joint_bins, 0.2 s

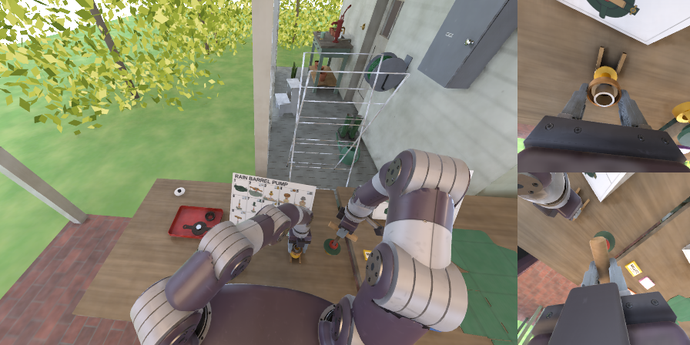R joints 17 21 30 104 0 24 -75, 395 -293 266, 0 0 -100, 84 -54 0, 23. L joints -41 71 34 35 11 49 -143, 387 -142 74, -21 -1 -98, 6 -100 0, 55. Torso joints 821. Base. Camera 24 4 958, 69 6 -72, 9 -100 0

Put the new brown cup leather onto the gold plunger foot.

128 128 128 128 128 128 128 0 128 135 125 124 128 128 128 123 128 128 128 128
